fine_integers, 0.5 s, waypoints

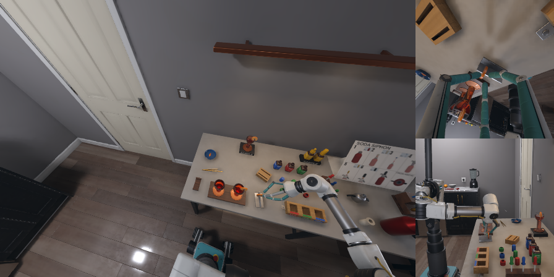R 502 -233 71, -14 55 -82, -97 -24 0, 22, tips 0 -17 200, 14 9 199, -15 9 199. Base. Camera 128 15 982, 58 22 -78, 34 -94 -1
50235,-23330,7104,-21213,16565,6661,2173,0,-1735,19963,1446,912,19899,-1483,900,19936,0,0,0

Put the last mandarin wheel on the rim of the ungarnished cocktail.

49859,-21851,5014,-21247,16581,6600,2172,0,-1800,19958,1398,869,19892,-1497,896,19931,-1,40,0
